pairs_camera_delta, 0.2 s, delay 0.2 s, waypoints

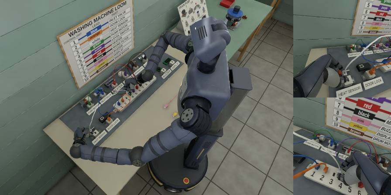R -132 -40 1386, -25 76 60, -75 -54 37, 5, tips 15 33 124, 16 61 126, 7 45 62, -10 43 56, -22 42 51. L -344 206 1205, 39 3 92, 79 51 -35, 6, tips 15 -32 125, 16 -60 126, 7 -45 63, -10 -43 56, -22 -42 51. Base. Camera 1194, 3 -58 -81

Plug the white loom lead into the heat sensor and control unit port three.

R: position x=-5 y=+11 z=-2 rotation rx=+0.2 ry=+0.1 rz=+0.0 grip=-5 thumb thumb_x=+1 thumb_y=+9 thumb_z=-2 index index_x=+1 index_y=-9 index_z=-2 middle middle_x=+0 middle_y=+0 middle_z=+1 ring ring_x=+0 ring_y=+0 ring_z=+0 little little_x=+1 little_y=-1 little_z=+0 | L: position x=+8 y=-2 z=+7 rotation rx=-0.2 ry=-0.1 rz=+0.3 grip=-6 thumb thumb_x=+2 thumb_y=-11 thumb_z=-3 index index_x=+2 index_y=+12 index_z=-4 middle middle_x=+0 middle_y=+0 middle_z=+0 ring ring_x=+0 ring_y=+0 ring_z=+0 little little_x=+1 little_y=+1 little_z=+0 | base forward=+0 left=+0 turn_left=+0.0
